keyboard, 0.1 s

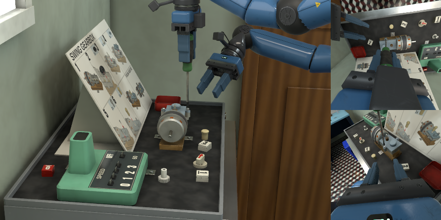R 132 496 1494, -51 55 -66, -79 0 61, 42. L 64 376 1419, 4 100 -4, -40 -2 -92, 30. Base. Camera 596, 1 35 94, 100 -2 0

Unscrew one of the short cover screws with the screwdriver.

L> d1 f4 s1 q1 x30
